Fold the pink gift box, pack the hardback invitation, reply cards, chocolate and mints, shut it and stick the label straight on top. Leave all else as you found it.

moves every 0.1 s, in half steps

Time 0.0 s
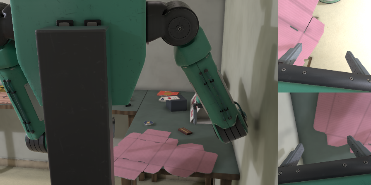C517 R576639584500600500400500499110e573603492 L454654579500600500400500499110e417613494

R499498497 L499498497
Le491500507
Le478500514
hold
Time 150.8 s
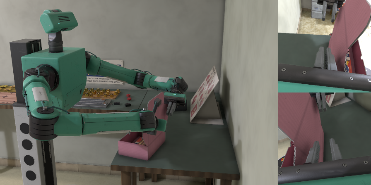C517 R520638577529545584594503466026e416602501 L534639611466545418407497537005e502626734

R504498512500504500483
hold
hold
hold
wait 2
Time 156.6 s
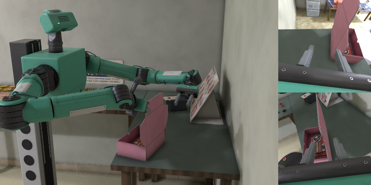C517 R503616568539553575588502453044e393590495 L551633629457546422412498547052e504619733

hold
hold
R507514522498500499500 L485496501496498494500
R518528540497500497500e538500507 L473492499493498489500
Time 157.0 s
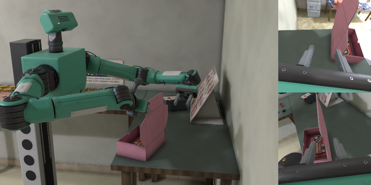C517 R504619570539553575588501453044e394590495 L549633629459545421411501546052e504620734

R523536555498498495500e548500508 L476494502
R524534553498498495500 L490494503499498497500
R522538552498498495500 L497498501
R519534547498500495500
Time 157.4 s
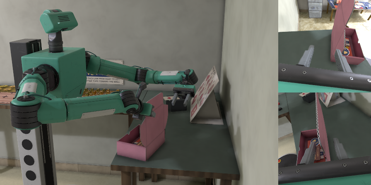C517 R509626581540553575589497454044e403591497 L548633629461545420411503545052e503621738

R510520531
hold
hold
R497498501500500500460
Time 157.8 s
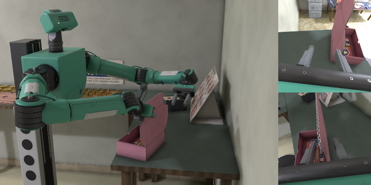C517 R510628583541553575589496454044e406592498 L548632629461545420411503545052e503621738

R499498502500500500460
R499498502500500500460
R499496502500500500477
hold
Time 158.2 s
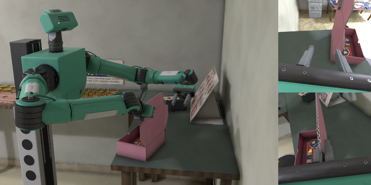C517 R510628583541553575589497454003e406592498 L548633629461545420411503545052e503621738

hold
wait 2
L496502499
L485522482
L473542467
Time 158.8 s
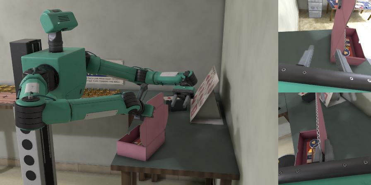C517 R510628583541553575589496454003e406592498 L546636626461545420411503545052e502622737

L460536480
L454514505
L449500518
L447498511
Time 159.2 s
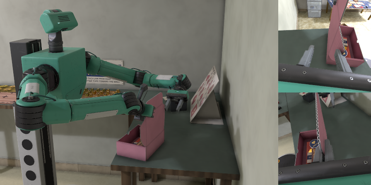C517 R510628584539553575590497456003e406592498 L537639626461545420411504545052e500626742

L446500496
L450500487
L468498489
L487498495
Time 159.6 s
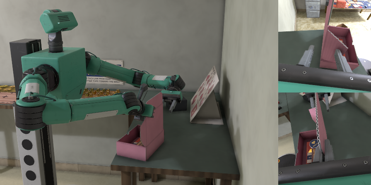C517 R510628583539553575590497456003e407592498 L529639624461546420411504545052e498627745

hold
hold
L479498486
L463498472
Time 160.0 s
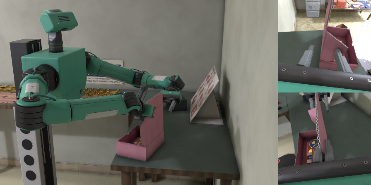C517 R510628583539553575590497456003e407592498 L527639622461545420411503545052e498628745

L458498462
L466498463500502500492
L478498460e510498472
L490498463498500499481e511496470
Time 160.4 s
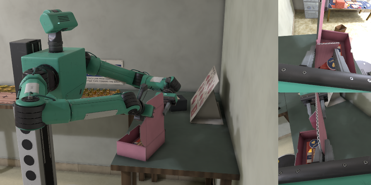C517 R510628583540553575589496455003e406592498 L522639614461546420411504546035e499628741

R499498504 L499498468
L499498474500500500473
L500498483
L494498487
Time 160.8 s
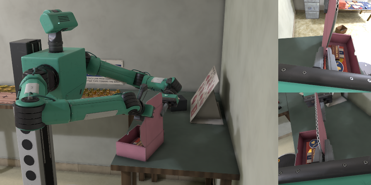C517 R510628583539553575589497455003e406592498 L523639610461546420411503546007e501627736

hold
L492498493
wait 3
R503498510501502498540
R503498510501502498540
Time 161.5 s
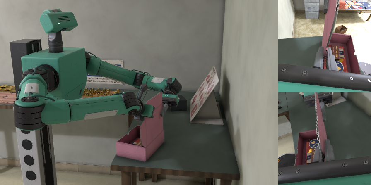C517 R510628583540553575589496455015e406592498 L522639609460546420411503546007e501627736

R500500506500502500529
R497500501
hold
hold
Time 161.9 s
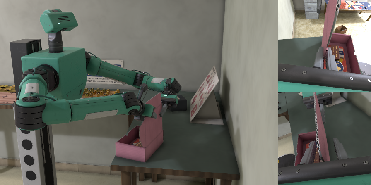C517 R510628583540553575589496455044e406592498 L522639609460546420411503546007e501627735

R491488488
R477470462
R466454441
R463452432
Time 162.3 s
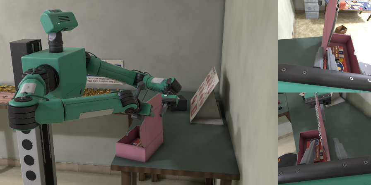C517 R506623576541553575589496454044e399591496 L522639609461545420411504546007e501627735

R479470433503500499508
R504496434506500496500 L499498502
R525520435508500494500e503508499
R535530432510500495500e514512503
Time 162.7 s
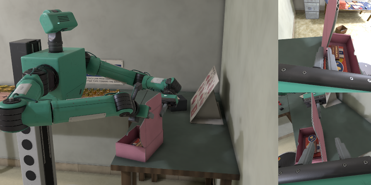C517 R506622562542549577589496454052e393592495 L522639609461545420411503546007e501628735

R529540449508500496500
R516556478
R505562504
R501558509500500500500
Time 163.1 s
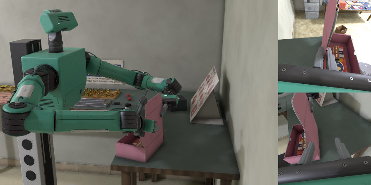C517 R511632555542545578589496454052e396596496 L522639609461545420411504546007e501627735

R489542513
R470522519
R458504528
R460500535
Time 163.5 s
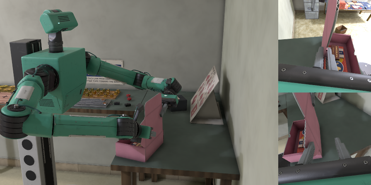C517 R507638558542545579589496454051e393598495 L522639609460545420411504546007e501627735

R468500544500500500500
R478500551
R486498546
R494498528
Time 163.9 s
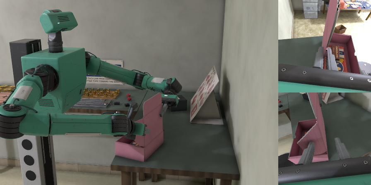C517 R501639566543545578589496454051e390598495 L522639609459546421412504548007e501627735

hold
hold
hold
R495498521
